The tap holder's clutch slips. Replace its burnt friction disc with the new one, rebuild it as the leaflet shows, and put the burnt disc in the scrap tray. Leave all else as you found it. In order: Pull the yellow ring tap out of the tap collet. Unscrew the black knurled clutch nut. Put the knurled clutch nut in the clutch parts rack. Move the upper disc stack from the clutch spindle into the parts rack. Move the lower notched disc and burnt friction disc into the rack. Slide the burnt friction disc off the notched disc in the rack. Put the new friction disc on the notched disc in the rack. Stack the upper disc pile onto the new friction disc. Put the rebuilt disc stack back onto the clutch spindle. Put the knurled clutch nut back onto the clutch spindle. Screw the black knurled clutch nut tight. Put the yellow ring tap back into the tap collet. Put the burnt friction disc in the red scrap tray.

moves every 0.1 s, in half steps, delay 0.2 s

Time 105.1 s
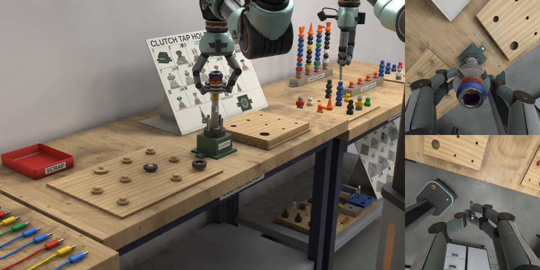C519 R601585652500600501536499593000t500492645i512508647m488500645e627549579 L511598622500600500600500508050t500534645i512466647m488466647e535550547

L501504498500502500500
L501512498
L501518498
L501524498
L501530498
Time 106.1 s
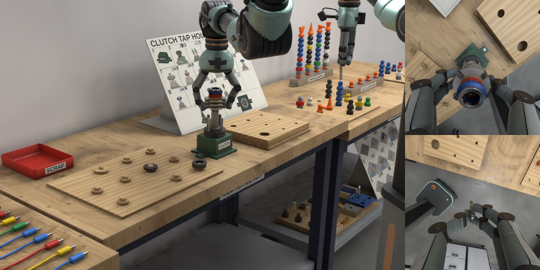C519 R601585652500600501536499593000t500492645i512508647m488500645e627549579 L511612623500600500600500507050t500534645i512466647m488466647e534550546

L502518496
L502512496
L501504498
L501498498
hold
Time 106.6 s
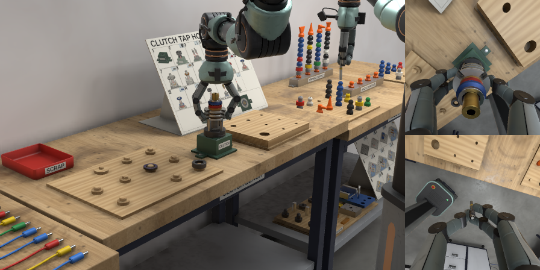C519 R601585652500600501536499593000t500492645i512508647m488500645e627549579 L511617623500600500600500507050t500534645i512466647m488466647e533550546

hold
L502502496
L502510496
L501516498
L501516498
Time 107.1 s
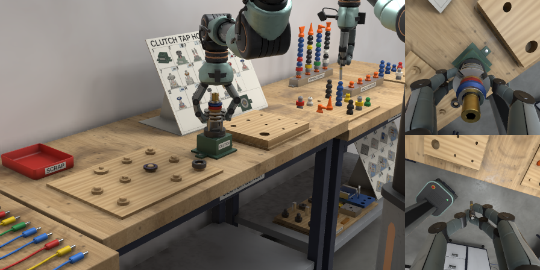C519 R601585652500600501536499593000t500492645i512508647m488500645e627549579 L511619622500600500600500507050t500534645i512466647m488466647e533550546

L502516496
L501514498
hold
L501498498
hold
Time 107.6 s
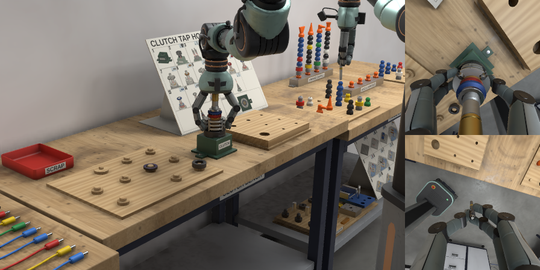C519 R601585652500600501536499593000t500492645i512508647m488500645e627549579 L511624623500600500600500507050t500534645i512466647m488466647e532550547

L502496496
hold
L502498496t500487497i500510498m500511498
Lt500496499i500503499m500504499
L501496498t500501500i500499500m500499500
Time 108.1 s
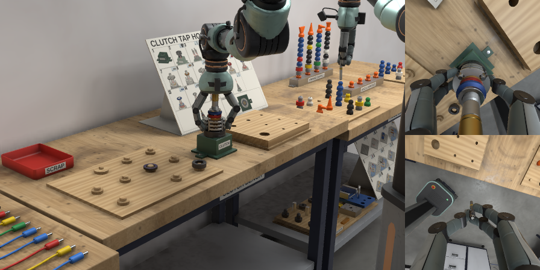C519 R601585652500600501536499593000t500492645i512508647m488500645e627549579 L511624623500600500600500507053t500535645i512465646m488465647e533550547

Lt500502500i500498500m500498500
L501492498t500503500i500497500m500497500
L501482498t500504500i500496500m500496500
L502468496t500505500i500496500m500496500
L502444496
L501422498t500502500
L501412498
